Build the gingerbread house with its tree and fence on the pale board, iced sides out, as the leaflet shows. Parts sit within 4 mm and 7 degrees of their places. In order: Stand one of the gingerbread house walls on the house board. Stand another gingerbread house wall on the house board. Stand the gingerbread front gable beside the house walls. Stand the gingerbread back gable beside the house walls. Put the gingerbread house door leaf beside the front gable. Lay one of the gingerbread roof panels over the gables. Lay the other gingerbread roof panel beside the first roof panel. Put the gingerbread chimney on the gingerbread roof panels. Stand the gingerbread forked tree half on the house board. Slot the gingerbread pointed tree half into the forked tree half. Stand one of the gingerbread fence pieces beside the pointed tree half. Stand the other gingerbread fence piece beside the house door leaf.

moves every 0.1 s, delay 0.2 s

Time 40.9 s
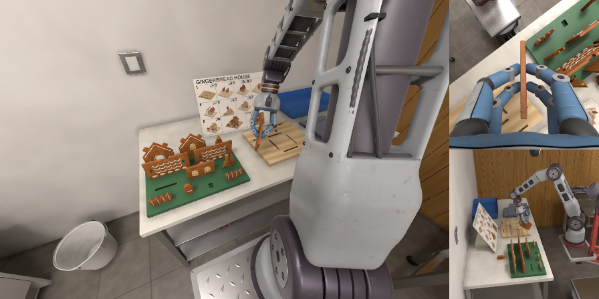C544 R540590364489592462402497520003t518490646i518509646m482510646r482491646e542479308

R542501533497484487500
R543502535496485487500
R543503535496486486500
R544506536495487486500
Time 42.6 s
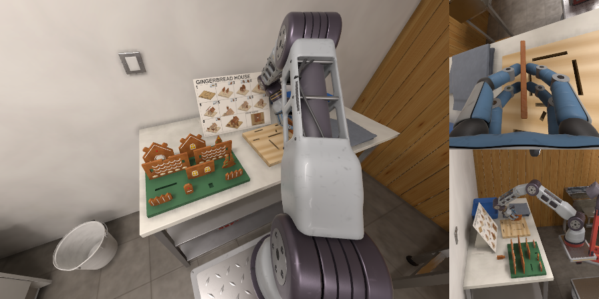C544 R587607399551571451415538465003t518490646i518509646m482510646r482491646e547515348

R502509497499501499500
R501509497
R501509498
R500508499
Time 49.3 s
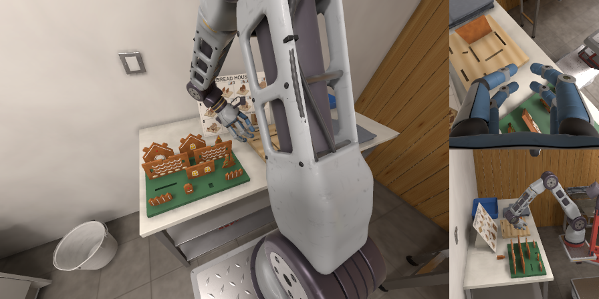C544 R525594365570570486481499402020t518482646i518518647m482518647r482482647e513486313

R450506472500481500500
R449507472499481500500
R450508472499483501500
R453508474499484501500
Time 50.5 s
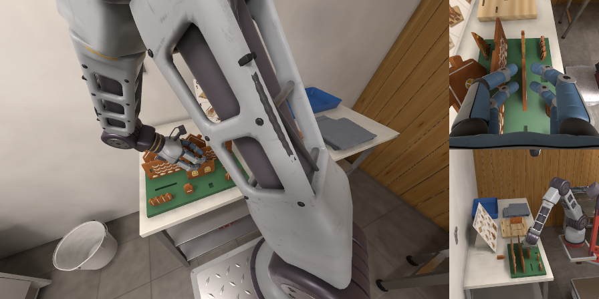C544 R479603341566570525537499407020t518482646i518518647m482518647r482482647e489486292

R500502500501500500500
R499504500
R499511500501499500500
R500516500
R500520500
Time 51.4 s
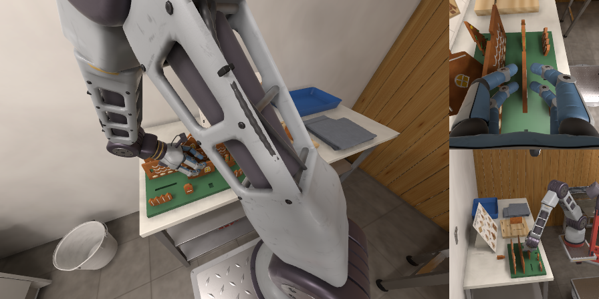C544 R479611341566570526537500407020t518482646i518518647m482518647r482482647e484490294

R500510500
R501504500
R500502500
hold
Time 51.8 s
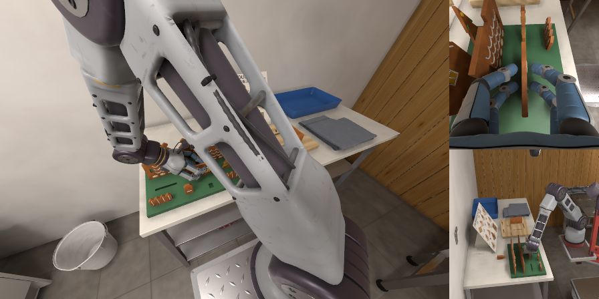C544 R479617341566570526537500407020t518482646i518518647m482518647r482482647e481493296

hold
Rt500503500i500496499m500495499r500504499
Rt500504500i500494499m500494499r500506499
Rt500504501i500495500m500494500
Rt500504500i500496500m500495500r500504500
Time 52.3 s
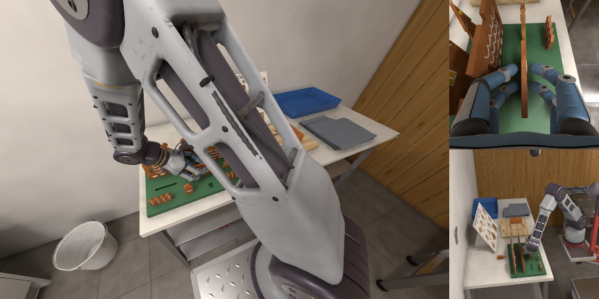C544 R479618341566570526537500407019t518483646i518518647m482517647r482482647e480493297

Rt500505500i500496500m500495500r500504500
Rt500506500i500495500m500494500r500504501
Rt500505500i500495500m500499500r500504500
Rt500502499i500498499m500496498r500502499
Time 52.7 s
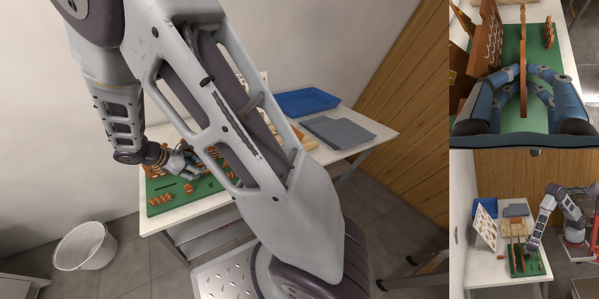C544 R479618341566570526537500407008t518488647i518512646m482511647r482488646e480493297

Rt500505497i500493496m500491495r500507496
Rt500508495i500488494m500485493r500511494
Rt500510495i500487494m500485493r500513494
Rt500509496r500512495
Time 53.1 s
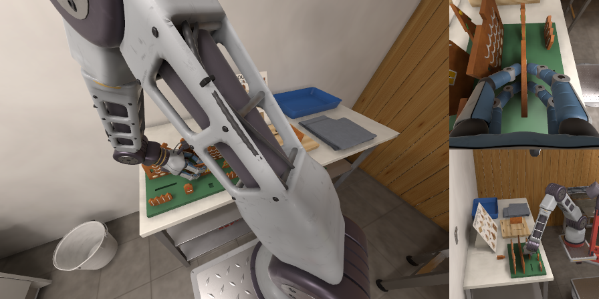C544 R479617341566570526537500407005t518490647i518510647m482510647r482490646e480493297

hold
hold
R500493500
R500486500
R502478498501503501500
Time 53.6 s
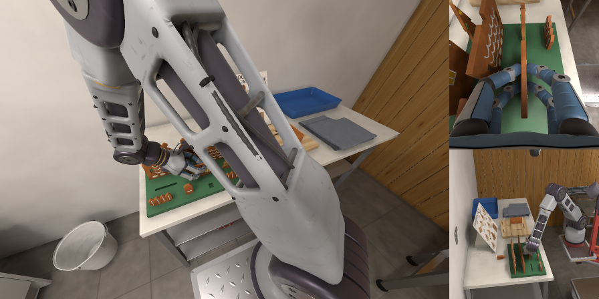C544 R479618341566570526537500407003t518490646i518510646m482509646r482490646e480493297

R504474496501506501500
R510468494502509501500
R516466496503511501500
R528466502503514501500
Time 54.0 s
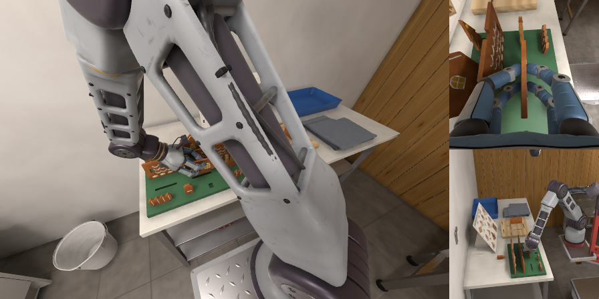C544 R479610340566571524534501406003t518490646i518510646m482509646r482490646e485489294

R537470509503517501500
R542476516504519501500
R542482520505519501500
R541488523505519501500
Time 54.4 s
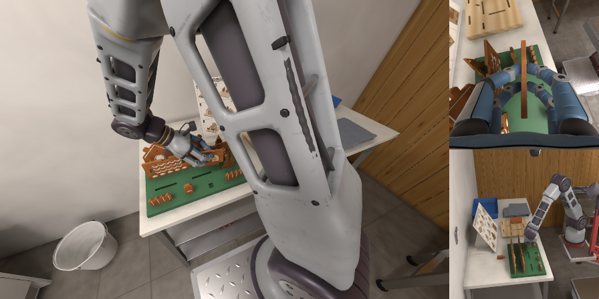C544 R489597340569571515516505401003t518490646i518510646m482509646r482490646e497482292

R540491523505519500500
R539494524505519499500
R538495525505519499500
R537496525505519499500
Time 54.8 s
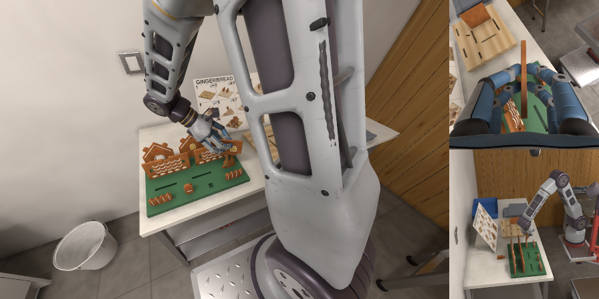C544 R506591348570572501489512401003t518490646i518510646m482509646r482490646e507479296

R536497526505519499500
R536499526505518499500
R536500526505518498500
R536500526505519498500
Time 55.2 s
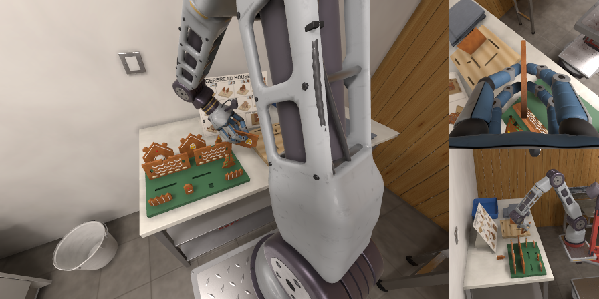C544 R521589358569572487463519409003t518490646i518510646m482509646r482490646e513481305

R536501527504519498500
R538503527504519498500
R538505528504518497500
R539508529504518497500
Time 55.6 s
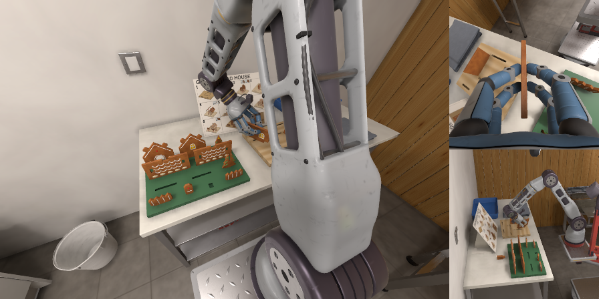C544 R536589368565571473441525423003t518490646i518510646m482509646r482490646e520485315

R539512530504519497500
R538518528504518496500
R533525525503516496500
R523531518502514497500
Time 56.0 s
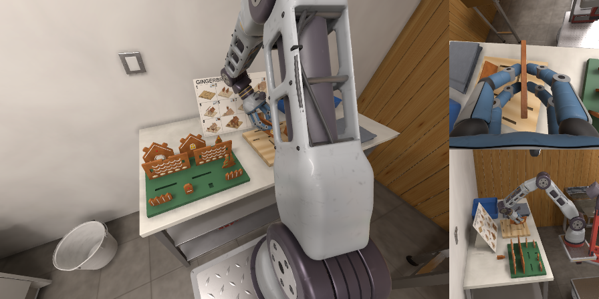C544 R552593379558571460424531443003t518490646i518510646m482509646r482490646e528493328

R514533511502511498500
R506530504502507498500
R503525501501505499500
R500515500
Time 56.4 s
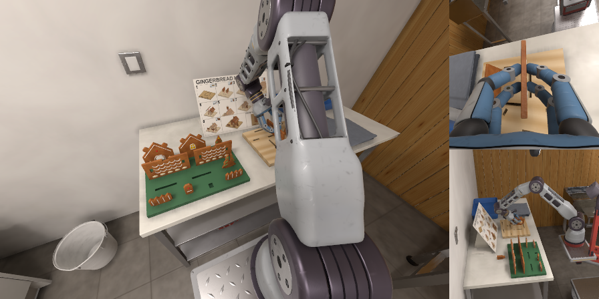C544 R562604386552570451415536461003t518490646i518510646m482509646r482490646e534505340

hold
hold
hold
R500503500501499499500
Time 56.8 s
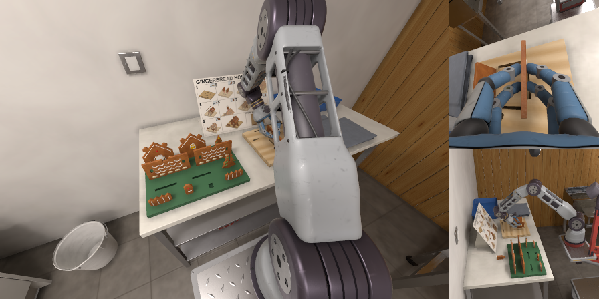C544 R563611386551570449414537465003t518490646i518510646m482509646r482490646e534509344

R500506500501498499500
R500508500
R500507501
R499505500
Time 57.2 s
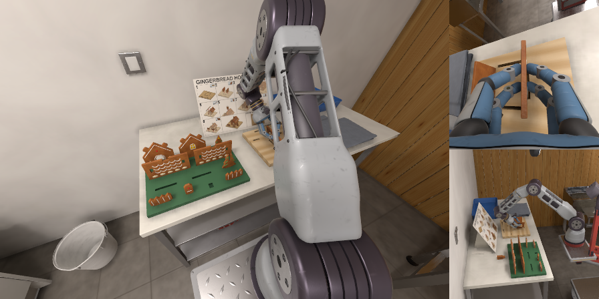C544 R563613386552570450415538464003t518490646i518510646m482509646r482490646e534509344

R498503499
R496502498
R497502499500500501500
R500500500498500505500
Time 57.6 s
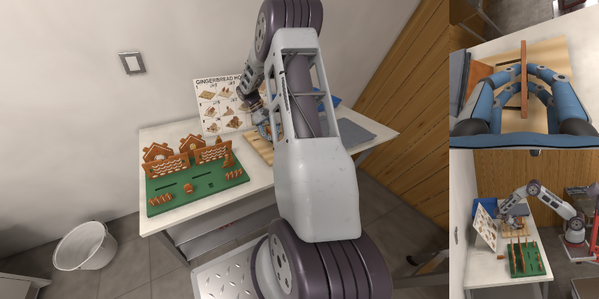C544 R562615386552570451415538464003t518490646i518510646m482509646r482490646e534510344

R505499502495499510500
R508499503493499515500
R510500503492499516500
R511501504493499516500
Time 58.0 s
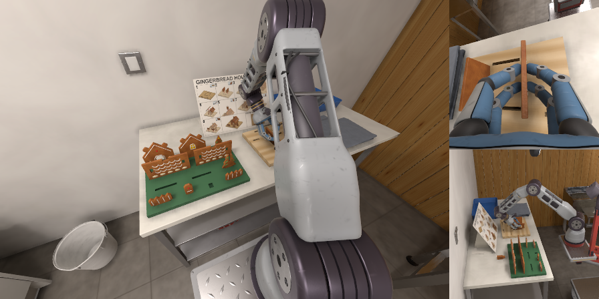C544 R562615386546572448412528461003t518491646i518510646m482509646r482490646e535510344

R510502504493499514500
R507503503493499510500m500487495
R504504503493500505500
R501503503495500502500
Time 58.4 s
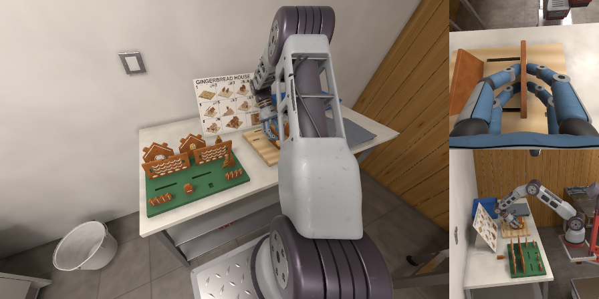C544 R566615388531575441409505459003t518490646i518509646m482509646r482490646e542513347

hold
R500502501
hold
hold
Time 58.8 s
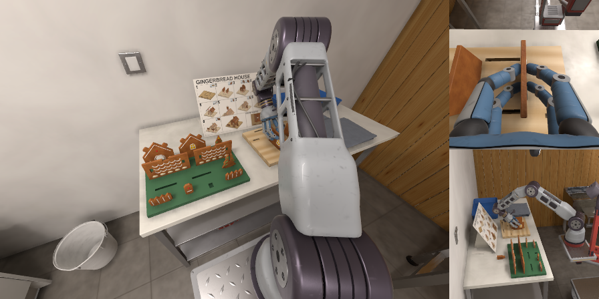C544 R566616388529572437409500458003t518490646i518510646m482509646r482490646e544517349

R500504502499500499500
R499506502498500498500
R499507502
R500504501
hold
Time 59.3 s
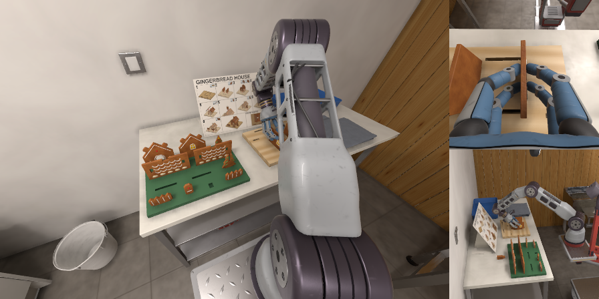C544 R566617388529571436409500458003t518490646i518510646m482510647r482490646e544518350

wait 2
Rt500504498i500494497m500493497r500506497
Rt500501500i500499500m500499500r500501500
Rt500499500i500501500m500501500r500499500
hold
Rt500499500i500501500m500501500r500499500
Rt500499500i500501500r500499500
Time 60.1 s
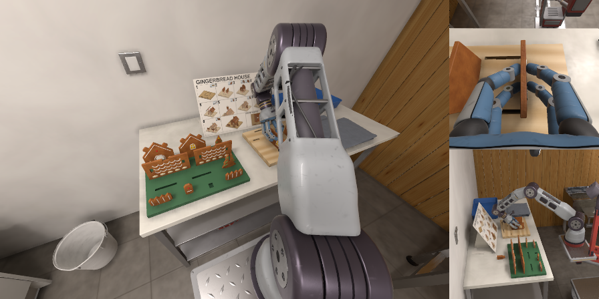C544 R566617389530571436409500458006t518489647i518511646m482511647r482489646e543519351

Rt500495500i500505500m500505500r500495500
Rt500494500i500506500m500507499r500494500
Rm500506499
Rm500503499
Rm500501500
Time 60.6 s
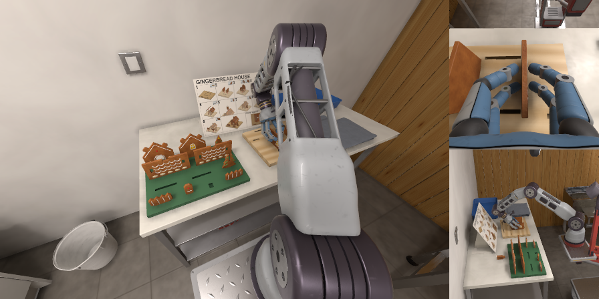C544 R566618389530571436409500458017t518483647i518516646m482517647r482484646e543519351

Rr500499500
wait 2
R500491500
R500482500
R500471499
R499467499
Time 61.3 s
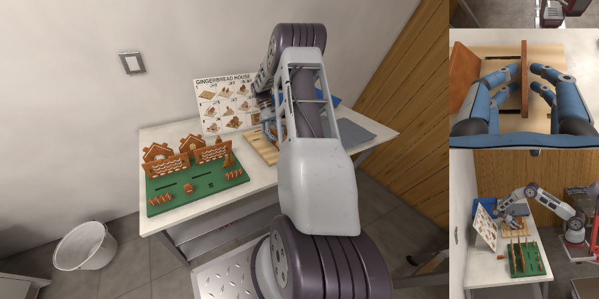C544 R566617389530570436409500458019t518482647i518518646m482519647r482482646e543519350

R496458498501496500500
R490455498502492501500
R476455493502489502500
R463462490503487502500
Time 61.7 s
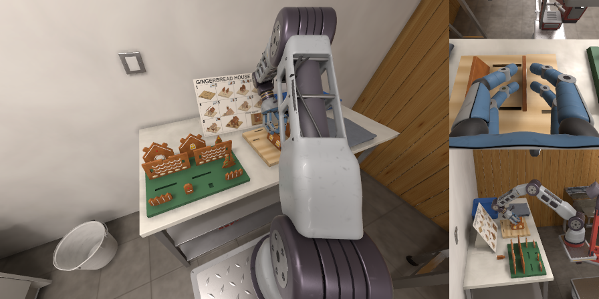C544 R566603388531571437410501457019t518482647i518518646m482519647r482482646e543512346

R452471487503485502500
R447479486503484503500
R444487485503483503500
R444489484504483504500
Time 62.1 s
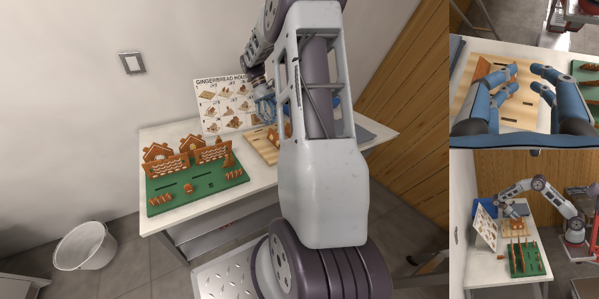C544 R553588385539574446419501442020t518482647i518518646m482518647r482482646e534498334

R443492484504482504500
R443494484503482505500
R443496485502481505500
R445497485502481505500
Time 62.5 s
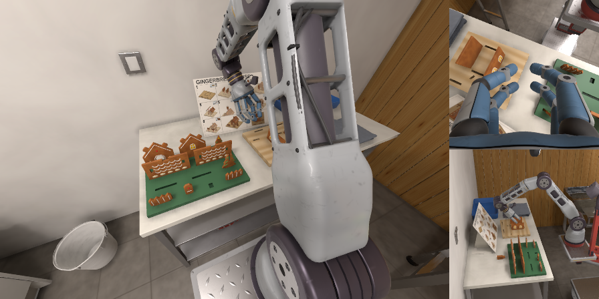C544 R531583380547579461435501424020t518482647i518518646m482518647r482482646e522490323

R444498485503481505500
R445499484502481505500
R445500484502481506500
R445500485501481506500
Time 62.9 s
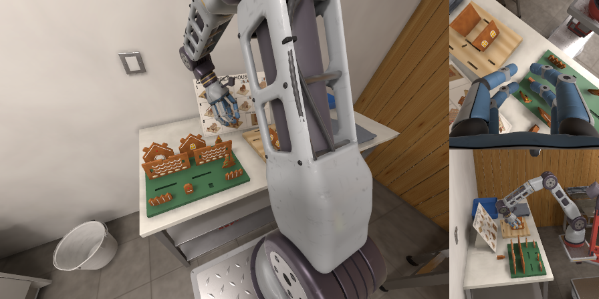C544 R508582375551583477458500409020t518482647i518518646m482518647r482482646e513486313

R444501485501481506500
R444503485501481506500
R444503484500481506500
R444504485500482506500
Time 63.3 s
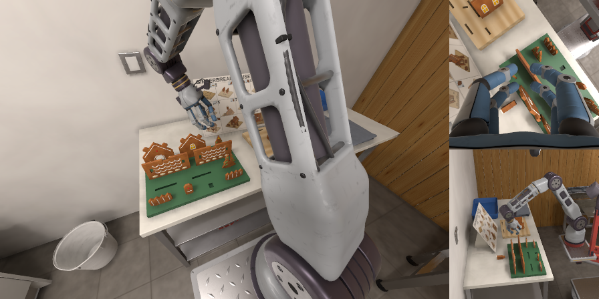C544 R485582369549587492484500401020t518482647i518518646m482518647r482482646e505484305

R444505485499483506500
R445507485499483505500
R447508486499484505500
R450510486499486504500
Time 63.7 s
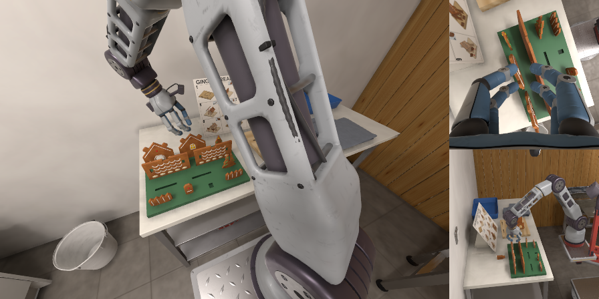C544 R462584363542591504510500400020t518482647i518518646m482518647r482482646e497485301

R456511488499489504500
R462512490499491503500
R473514493499493503500
R481516495500494502500
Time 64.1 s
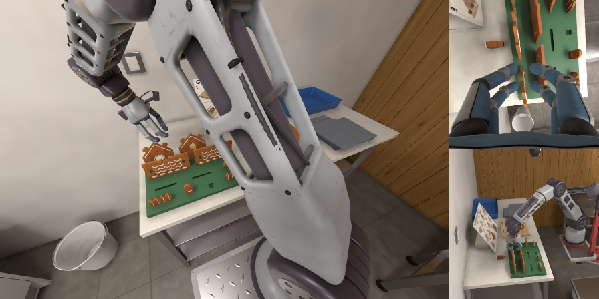C544 R442588358536593511529500404020t518482647i518518646m482518647r482482646e488490299

R490511498
R496504499
hold
hold
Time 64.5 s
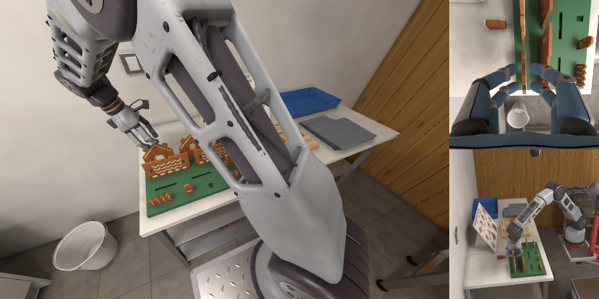C544 R433593356533594513537500407020t518482647i518518646m482518647r482482646e483493299

hold
R500502500
R499505500
R499512500
R500519500
R500523500
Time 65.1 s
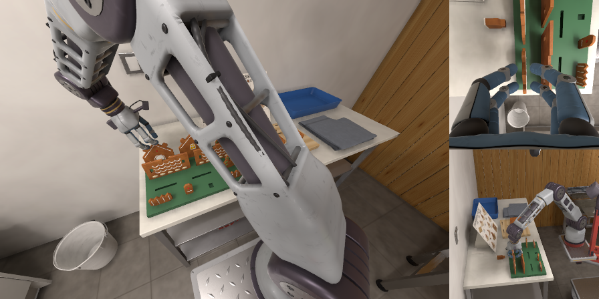C544 R433594356532594513537500407020t518482647i518518646m482518647r482482646e482493299

R500523500
R500517500
R500511500
hold
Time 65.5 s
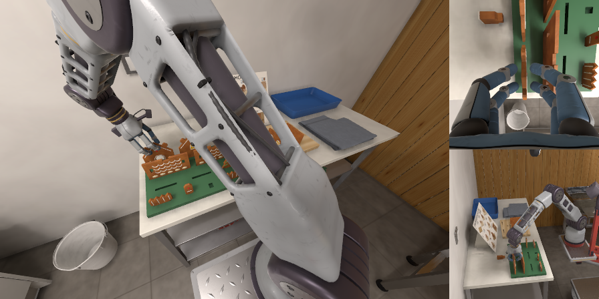C544 R433602356532594513537500407020t518482647i518518646m482518647r482482646e480496300

R500502500
hold
hold
Rt500504500i500497500m500497500r500503500
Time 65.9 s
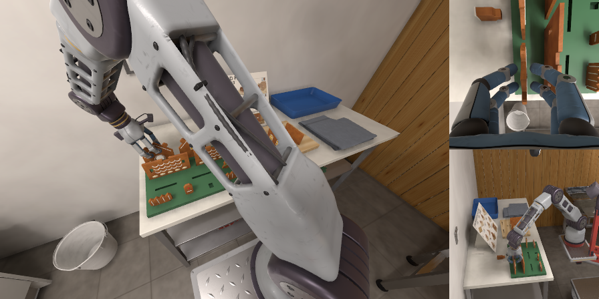C544 R433605356532594513537500407020t518482647i518518646m482518647r482482646e479497301

Rt500505500i500496500m500495500r500504500
Rt500505500i500496500m500495500r500504500
Rt500505500i500496500m500495500r500505500
Rt500505500i500496500m500495500r500504500
Rt500505500i500496500m500495500r500505500
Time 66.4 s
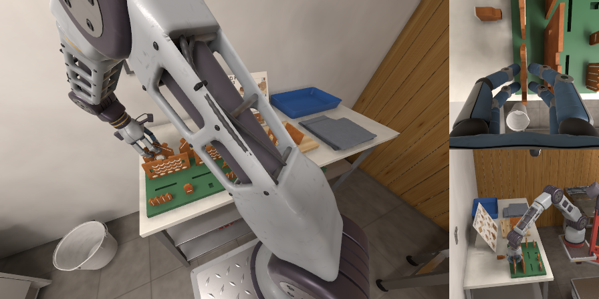C544 R433605356532594513537500407011t518487647i518514646m482514647r482486646e479497301

Rt500501500i500495500m500495500r500505500
Ri500501500m500500499r500505500
Rt500504498i500496498m500495498r500503498
Rt500509496i500491496m500491496r500508496
Rt500511496i500485494m500485494r500512494
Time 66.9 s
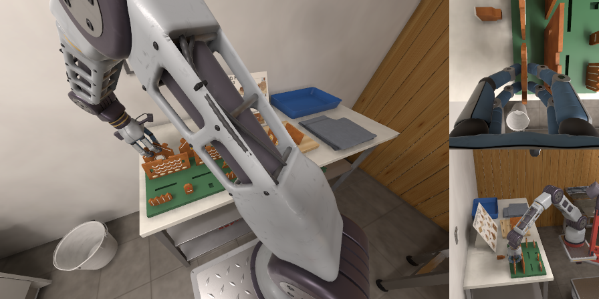C544 R433605356532594513537500407006t518490647i518511647m482511647r482490647e479497301

Rt500510496
hold
Rm500486494
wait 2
R500493500
R500486500
R500476500501502502500
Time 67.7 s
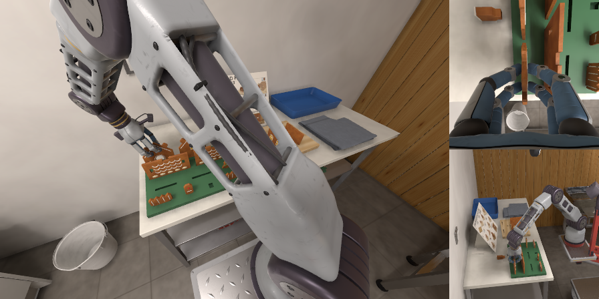C544 R433605356532594513537500407003t518491647i518510646m482510647r482491646e479497301

R501470500503505503500
R504462501504508505500
R506457502505511506500
R512452505505514507500
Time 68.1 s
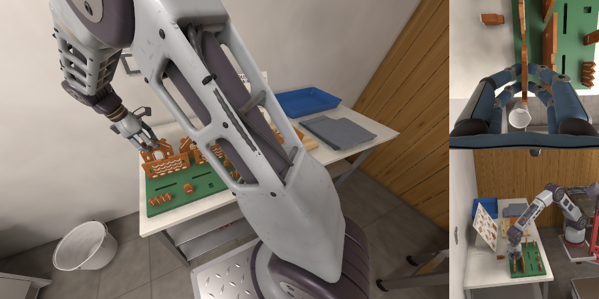C544 R433597356531594514534503406003t518492647i518511647m482510647r482491646e482493299

R516451508505516508500
R521455512505518507500
R524460514504519506500
R527467516503520505500
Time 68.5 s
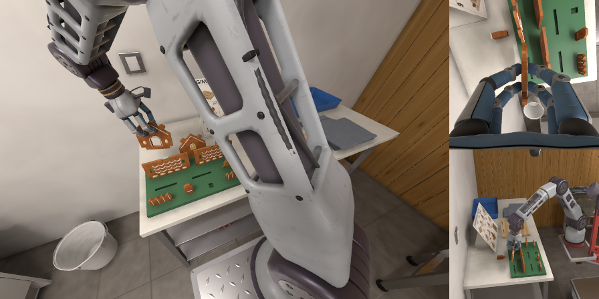C544 R437579358524596516516512402003t518492647i518511647m482510647r482491646e492485294

R530470516503520505500
R531475517502519504500
R531478517502519503500
R531482518502520503500
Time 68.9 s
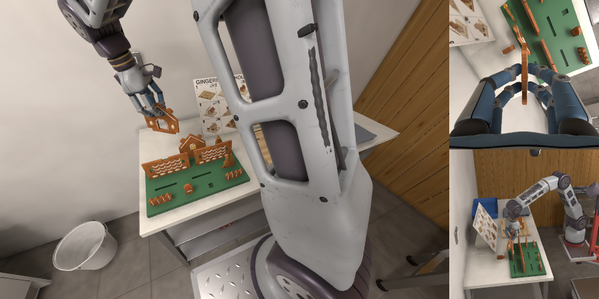C544 R447564364521597515488517402003t518492647i518511647m482510647r482491646e502480293

R531484518502521503500
R532486519501520502500
R531488518501520502500
R532489518501520502500
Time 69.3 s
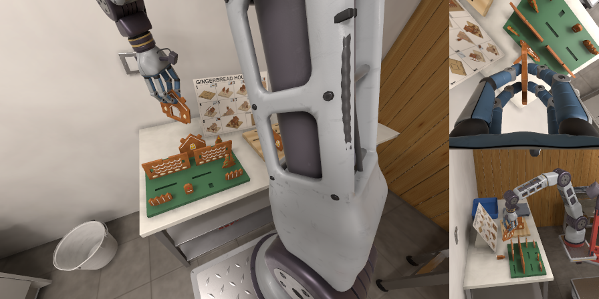C544 R460556371519597512460519410003t518492647i518511647m482510647r482491646e509477293

R532491518500520502500
R532492518500520502500
R532493518500520501500
R532494518501520501500
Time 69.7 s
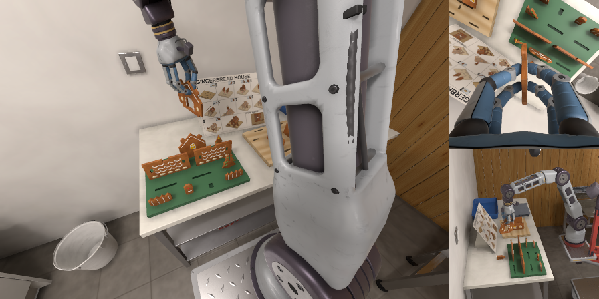C544 R473552378519598507436518425003t518492647i518511647m482510647r482491646e514477296

R531496518500521501500
R531495517500521501500
R532497518500520501500
R532498518500520501500
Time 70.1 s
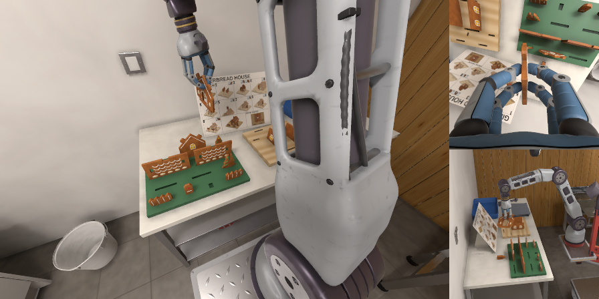C544 R486550385518598502417516446003t518492647i518511647m482510647r482491646e518478300

R532499518500520501500
R532499517499520500500
R533500517499520500500
R533502518499520500500
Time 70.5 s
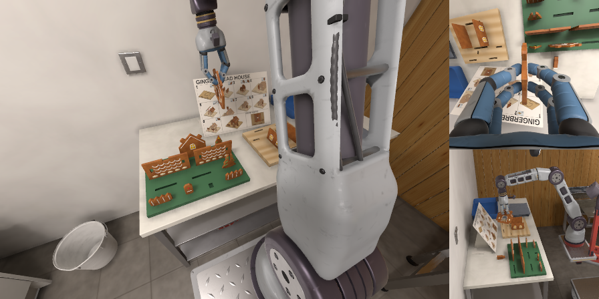C544 R499549392516599496405515472003t518492647i518511647m482510647r482491646e522479305

R534502518500520500500
R534503518500520500500
R534504517499520501500
R535506518499520501500
